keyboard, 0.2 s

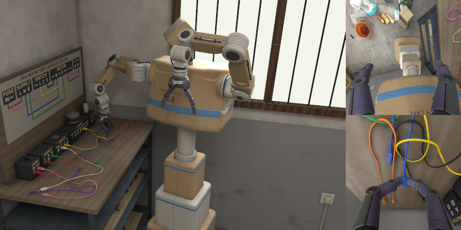R -382 920 1944, 8 96 28, -96 0 27, 5, tips 0 -9 144, 0 13 145. L 42 529 1354, 0 100 0, -90 0 44, 126, tips 0 75 146, 0 -74 147. Base. Camera 981, 1 38 92, 100 -3 0

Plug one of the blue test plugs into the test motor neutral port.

R> a18 r20 s11 i1 q17 x5
